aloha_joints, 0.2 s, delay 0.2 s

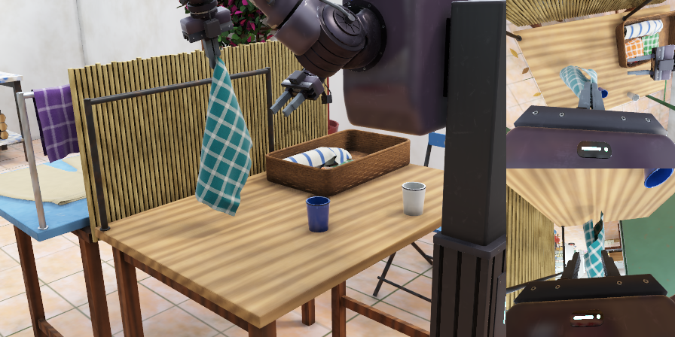R joints 103 58 -119 106 -20 34 67, 500 -78 272, 6 84 -53, -100 7 0, 40. L joints 143 33 -127 98 -59 42 -38, 519 120 422, 12 -27 -96, -31 -92 22, 2. Torso joints 795. Camera -588 998 583, 72 -63 -29, -67 -74 -5
[2.488, 0.583, -2.215, 1.718, -1.024, 0.738, -0.667, 0.02, 1.792, 1.021, -2.071, 1.848, -0.346, 0.595, 1.169, 0.36, 0.795]

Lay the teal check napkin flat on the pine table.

[2.483, 0.567, -2.228, 1.697, -1.024, 0.776, -0.892, 0.00, 1.804, 1.006, -2.058, 1.841, -0.359, 0.613, 1.177, 0.36, 0.795]
